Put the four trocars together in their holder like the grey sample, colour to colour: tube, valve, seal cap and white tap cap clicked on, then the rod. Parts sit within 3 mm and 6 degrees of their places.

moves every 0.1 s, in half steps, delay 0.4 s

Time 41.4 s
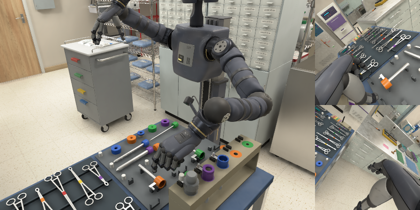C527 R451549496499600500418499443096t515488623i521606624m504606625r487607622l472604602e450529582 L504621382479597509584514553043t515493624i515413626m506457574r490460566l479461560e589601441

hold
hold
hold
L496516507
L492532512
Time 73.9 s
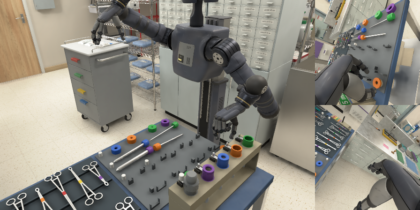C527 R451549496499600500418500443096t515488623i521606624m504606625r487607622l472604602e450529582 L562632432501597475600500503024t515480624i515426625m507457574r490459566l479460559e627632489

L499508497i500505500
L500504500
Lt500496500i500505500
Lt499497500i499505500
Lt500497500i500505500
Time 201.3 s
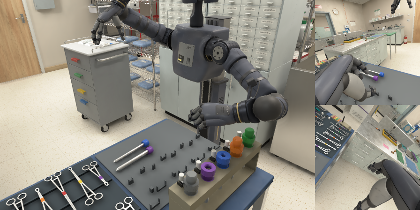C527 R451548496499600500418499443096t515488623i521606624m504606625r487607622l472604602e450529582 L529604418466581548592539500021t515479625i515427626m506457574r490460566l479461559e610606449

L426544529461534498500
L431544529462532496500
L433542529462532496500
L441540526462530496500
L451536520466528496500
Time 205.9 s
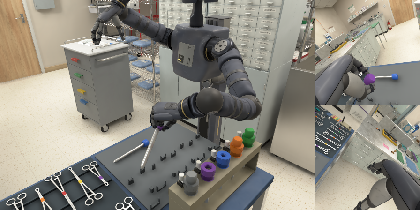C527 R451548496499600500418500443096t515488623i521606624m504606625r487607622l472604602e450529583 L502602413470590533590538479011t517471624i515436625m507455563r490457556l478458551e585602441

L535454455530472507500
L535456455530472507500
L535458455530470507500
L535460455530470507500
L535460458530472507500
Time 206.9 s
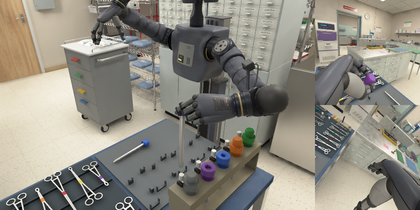C527 R451549496499600500418500443096t515488623i521606624m504606625r487607622l472604602e450529583 L520576388436557552576539552011t516471624i515435625m507455563r490457556l478458551e596595440

L533474463532470508500
L530478464530470507500
L526484466530472507500
L524492472529472506500
L521500477527474505500
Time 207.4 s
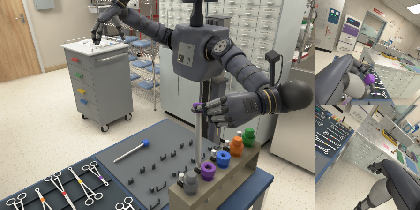C527 R451549496499600500418500443096t515488623i521606624m504606625r487607622l472604602e450529583 L529567376419537545555522581010t516471624i515435625m507455563r490457556l478458551e603593441

L515508485521482504500
L508516493512490504500
hold
hold
L499498502
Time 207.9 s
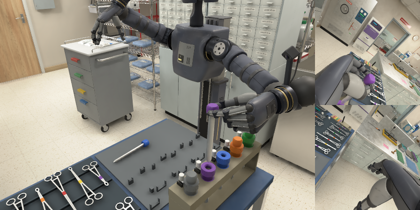C527 R451548496499600500418500443096t515488623i521606624m504606625r487607622l472604602e450529583 L534566368408522532533502594010t515471624i515435625m507455563r490457556l478458551e611593444

hold
L500498500501500498500
L500500500
L499502502
L498508504
L499514502501500498500
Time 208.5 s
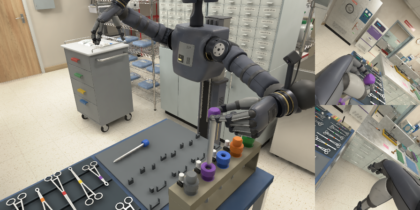C527 R451549496499600500418500443096t515488623i521606624m504606625r487607622l472604602e450529583 L534567368407521531531500595010t515471624i515435625m507455563r490457556l478458551e611594444

L500520500
L500516500
hold
hold
hold
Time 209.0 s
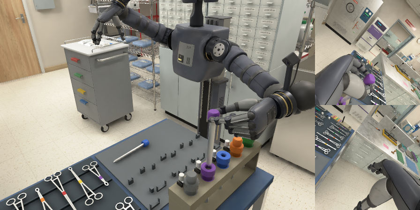C527 R451549496499600500418500443096t515488623i521606624m504606625r487607622l472604602e450529583 L534570368407522531531499595010t514471624i515435625m507455563r490457556l478458551e611595445

hold
hold
L499498502
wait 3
L500520500
L500544500
L500566500
L500574500
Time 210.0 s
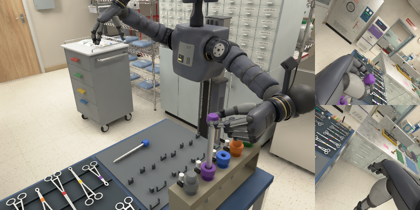C527 R451549496499600500418500443096t515488623i521606624m504606625r487607622l472604602e450529583 L534571368407522531531499595010t514471624i515435625m507455563r490457556l478458551e611596445

L499580502
L499578502e496538516
L499570502e496532516
L502558501t504470488e494526512
L502544501e494518508
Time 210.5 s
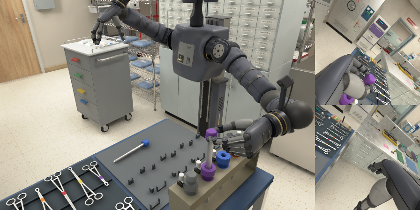C527 R451549496499600500418500443096t515488623i521606624m504606625r487607622l472604602e450529583 L534587368407522531531499595010t514471624i515435625m507455563r490457556l478458551e610606448

L499530502
L499518502
L500512500
L500506500
hold
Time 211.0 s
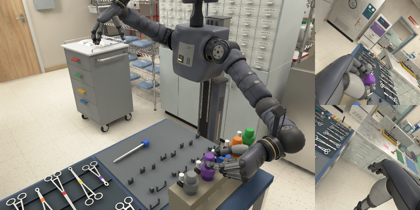C527 R451548496499600500418500443096t515488623i521606624m504606625r487607622l472604602e450529583 L534603368407522531531499595010t515471624i515435625m507455563r490457556l478458551e608612451

hold
Lt502484496i503517495
L500498500t499500500i500501500
Lt500501500i500499500
L499492502t500502500i500497500
L498466504494502499500t500503500i500497500
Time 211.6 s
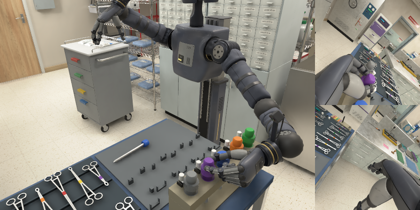C527 R451549496499600500418500443096t515488623i521606624m504606625r487607622l472604602e450529582 L534605368407522531531499595011t515472624i515435625m507455563r490457556l478458551e608613452

L497440505484504496500t500506500i500495500m500501503r500501502l500501501
L490436515471510487500t500505500m500500506r500503503l500502505
L484448528461516480500t500503500m500502507r500501505l500501504
L476464537458518476500m500500506r500501503l501502504
L472480542459520474500m499500505r500499505l501501505
L470492545459524474500t501500500m499499504r500501505
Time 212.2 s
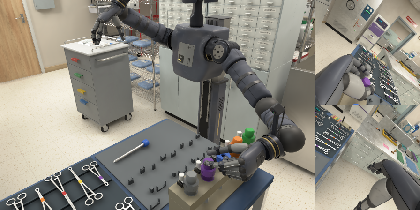C527 R451549496499600500418500443096t515488623i521606624m504606625r487607622l472604602e450529582 L534597369409527531534506594019t514477624i515430626m507456564r490458557l478459551e609609450

L471498548459526474500r500501505e510478494
L467504551462526474500r500500502
L466508552464526474500m500500501r500500501
L464514556463528476500
L463516558464532479500
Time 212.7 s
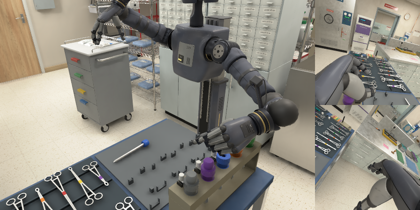C527 R451549496499600500418500443096t515488623i521606624m504606625r487607622l472604602e450529583 L527591380425559530556530577022t515479624i515428626m506457573r490459564l479461559e611603448

L463520559464534482500
L462524561464534482500
L462528564464534482500
L462530564465536484500
L460534565469540486500
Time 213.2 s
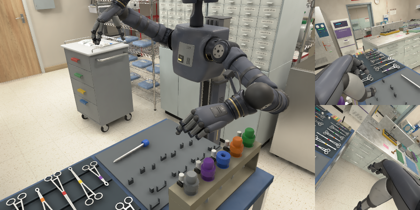C527 R451548496499600500418500443096t515488623i521606624m504606625r487607622l472604602e450529582 L518596395449583522581537546022t515479624i515427626m506457574r490460566l479461559e610600446

L458536568469540486500
L458538568470540489500
L460542569471542492500
L459544571471544492500
L459546571473544491500
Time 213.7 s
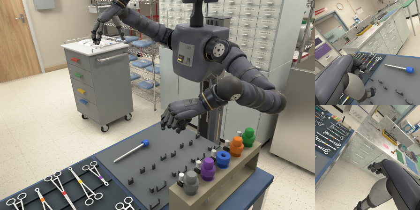C527 R451548496499600500418499443096t515488623i521606624m504606625r487607622l472604602e450529582 L508605412469595506595531502022t515479624i515427626m506457574r490460566l479461559e606601445

L458546568474544493500
L461548567474546493500
L463548562476544494500
L468544553479540493500
L478534534485528494500
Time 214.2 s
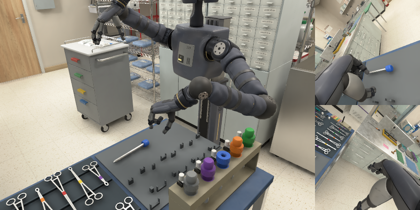C527 R451548496499600500418499443096t515488623i521606624m504606625r487607622l472604602e450529582 L497617430477597490588517456022t515479624i515427626m506457574r490460566l479461559e595607444

L487526516490516497500
L495514506496508500500
L499504502
hold
hold
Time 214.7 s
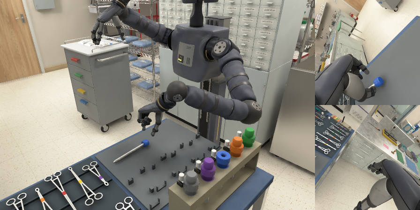C527 R451549496499600500418500443096t515488623i521606624m504606625r487607622l472604602e450529582 L489629443477595479568501427022t515479624i515427626m506457574r490460566l479461559e586611445

L496518495
L493534492501500498500
L491542491
L489538490
L492528494
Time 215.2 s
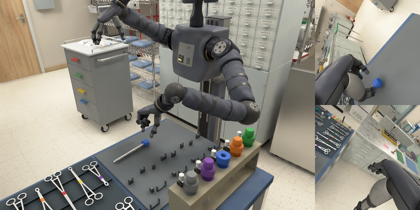C527 R451548496499600500418500443096t515488623i521606624m504606625r487607622l472604602e450529582 L488631443476595479567500425022t515479624i515427626m506457574r490460566l479461559e585612445

L496516498t500496500i500506499
L498508499t500495500
Li500506500
L500500500t500496500i500504500
L500500500t500496500i500504500
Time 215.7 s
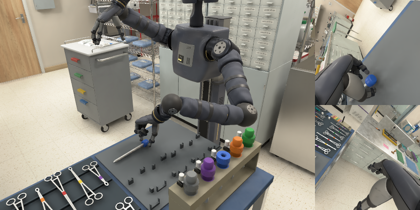C527 R451549496499600500418500443096t515488623i521606624m504606625r487607622l472604602e450529583 L486640441477595479567500425021t515478624i515428626m506457574r490460566l479461559e584615447

Lt500501500i500505500
Lt500493498i501508498m500500499r500500499
Lt501484495i502517494m500500497r500500497l500500498
Lt503475492i504522491l501500497
Lt502476492m500500497r500500497
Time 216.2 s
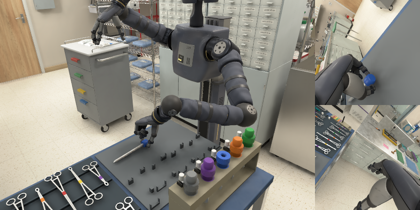C527 R451549496499600500418500443096t515488623i521606624m504606625r487607622l472604602e450529583 L486641441477595479567500425013t515474625i515434626m506457574r490460566l479461559e584615447

Lt502476492m500500497r500500497l501499497
Lm500500497
Lm500500497r500500497l500500498
Lm500500497r499500497l500500498
hold
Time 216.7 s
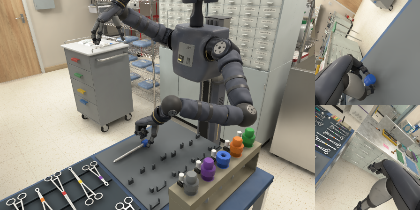C527 R451549496499600500418500443096t515488623i521606624m504606625r487607622l472604602e450529582 L486641441477595479567500425011t515473624i516436625m506456570r491460562l479461556e584615447

L500494500m500500497r500499497l500499498
L501472498504496500500
L505446496509492500500
L512422486520484501500t503477493m500499498r499499499l500499499
L523410473530476502500
L533412463535472502500
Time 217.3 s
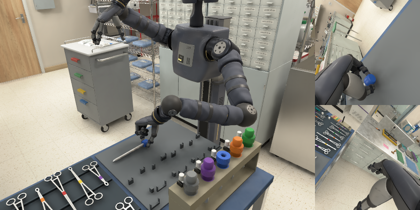C527 R451549496499600500418500443096t515488623i521606624m504606625r487607622l472604602e450529582 L486640441477595479567500426011t515473624i516436625m506456565r490459558l479460552e584614447

L538418457535472502500r500498499l500499499
L543424452534472500500
L545428451536472500500
L548432451536472500500
L550436447534472500500
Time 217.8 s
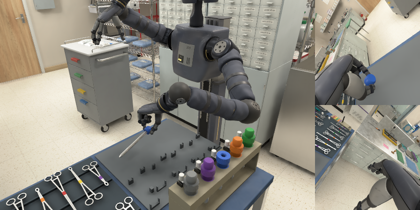C527 R451549496499600500418500443096t515488623i521606624m504606625r487607622l472604602e450529583 L491618435478597499580517442012t515473624i516436625m506455563r490458556l478459551e587607443

L551438445533472501500t503476492
L550442447535470502500
L552444448536470500500
L553446446534472500500
L554448444534472500500e524468497
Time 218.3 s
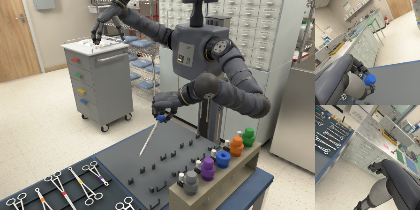C527 R451549496499600500418500443096t515488623i521606624m504606625r487607622l472604602e450529583 L504599422474593525591532474012t516473624i516436625m506455563r490457556l478458551e594600441

L553450446536472500500
L554452447533472501500
L554456447533472501500
L552458448535472502500
L552460448536472500500
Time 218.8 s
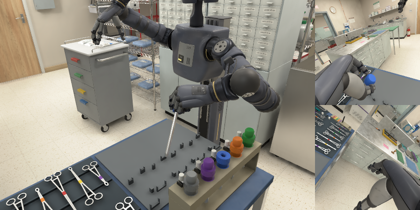C527 R451548496499600500418500443096t515488623i521606624m504606625r487607622l472604602e450529583 L519583408463581546593535513012t516473624i516436625m506455563r490457556l478458551e600593440

L553466451534472500500
L552468452534472500500
L549472453533472501500
L547478457533472501500
L540488462534472500500
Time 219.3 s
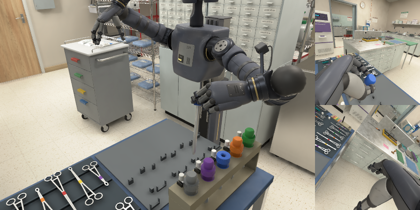C527 R451549496499600500418500443096t515488623i521606624m504606625r487607622l472604602e450529583 L533571393448562558584526547012t516473624i516436625m506455563r490457556l478458551e604586440

L534496468531474500500
L524508479522482500500t504476492
L513516489512490499500e520498508
L504512497504494500500
hold
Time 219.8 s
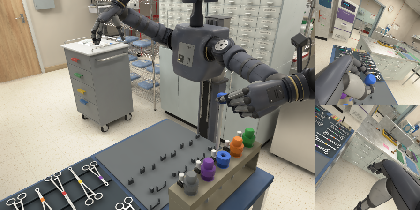C527 R451549496499600500418500443096t515488623i521606624m504606625r487607622l472604602e450529583 L545565381431542559567506574012t516473624i516436625m506455563r490457556l478458551e608582440

L499498502
hold
hold
hold
hold
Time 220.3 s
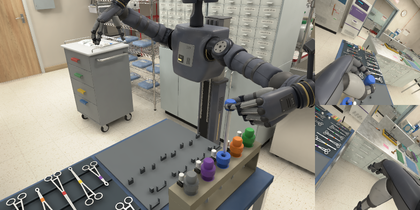C527 R451548496499600500418500443096t515488623i521606624m504606625r487607622l472604602e450529582 L547567379427537557562500579012t517473624i516436625m506455563r490457556l478458551e612582442

L502504501502500501500
L500510500501500503500
L500516500
L500516500
L502510501
hold
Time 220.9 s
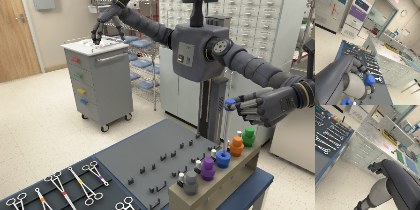C527 R451548496499600500418500443096t515488623i521606624m504606625r487607622l472604602e450529582 L547568379427536557562500579012t517473624i516436625m506455563r490457556l478458551e612582442

hold
hold
L500520500
L500544500
L500564500
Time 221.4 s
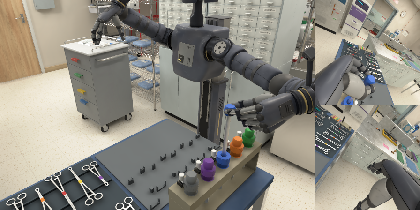C527 R451549496499600500418500443096t515488623i521606624m504606625r487607622l472604602e450529583 L547571379426536557562501579012t517473624i516436625m506455563r490457556l478458551e613584443

L500576500
L499582502
L499580502
L499570502e500528509
L499558502
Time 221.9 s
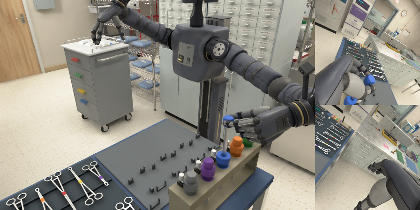C527 R451549496499600500418500443096t515488623i521606624m504606625r487607622l472604602e450529583 L547584379426536557562501579012t517473624i516436625m506455563r490457556l478458551e614590444

L500542500
L500530500
L499520502
L499514502
L500506500
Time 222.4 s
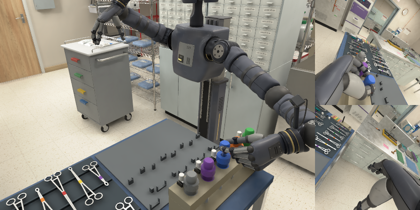C527 R451548496499600500418500443096t515488623i521606624m504606625r487607622l472604602e450529583 L547601379426536557562501579012t517473624i516436625m506455563r490457556l478458551e613598447

hold
hold
hold
L500500500t501487497i501511497
L500498500t499500500i499500500
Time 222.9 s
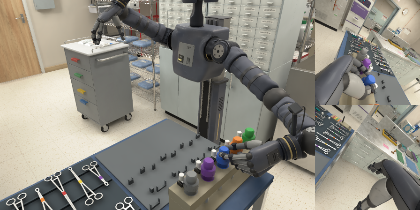C527 R451549496499600500418500443096t515488623i521606624m504606625r487607622l472604602e450529583 L547605379426536557562501579012t518473624i517436625m506455563r490457556l478458551e612600447

Lt500501500i500498500
L501494503t500503500i500497500
L501468503t501503500i501497500
L501442507t500504500i500496500m500501503r500501502l500501501
L506440532t499503500m500500506r500504504l501503503e526504516
L512454560t498502500i499497500m500500506r500501505l500502504e537532533
L518464574t498500500i499498500m500500506r500501503l501502506
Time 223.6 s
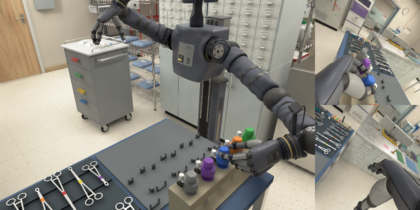C527 R451549496499600500418500443096t515488623i521606624m504606625r487607622l472604602e450529583 L547602379426536557562500579017t517476624i516433625m506455563r490457556l478458551e613599447

L522468583m500501505r500500506
L521474576m500501504l501500504
L515482557m500500502r500501505
L507490535m500500502r500500502l500500502
L502498514
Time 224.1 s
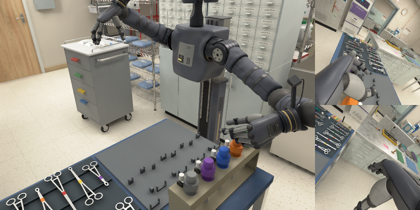C527 R451548496499600500418500443096t515488623i521606624m504606625r487607622l472604602e450529583 L551589395426536557561500579021t515478624i516428625m506456571r490459561l478461557e622606456

L501500503
hold
hold
hold
hold
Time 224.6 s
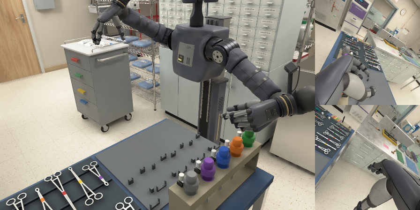C527 R451549496499600500418500443096t515488623i521606624m504606625r487607622l472604602e450529582 L553587403426536557561500579020t515478624i516428625m506457574r490460566l478461559e625611461

hold
hold
hold
hold
hold
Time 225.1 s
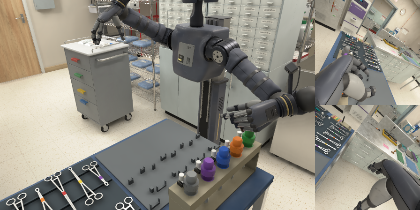C527 R451549496499600500418500443096t515488623i521606624m504606625r487607622l472604602e450529583 L553587403426536557562500579020t515478624i516428625m506457574r490460566l478461560e625611460

hold
hold
hold
hold
hold
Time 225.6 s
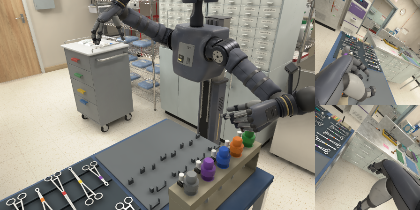C527 R451548496499600500418500443096t515488623i521606624m504606625r487607622l472604602e450529583 L553587403426536557562500579020t515478624i516428625m506457574r490460566l478461560e625611460

done
